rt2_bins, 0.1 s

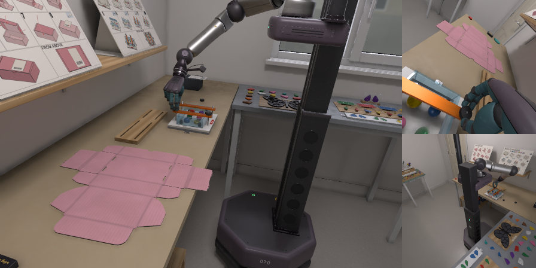R 509 106 865, -1 0 -100, 13 99 0, 17, tips 12 30 124, 25 61 126, 8 63 125, -10 42 57, -22 41 51. Base. Camera 188 1274 1294, 15 -90 -42, -98 -20 7

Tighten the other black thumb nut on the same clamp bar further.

0 128 128 128 128 128 128 249 128 128 128 128 128 128 128 128 128 128 128 128 128 128 128 128 128 128
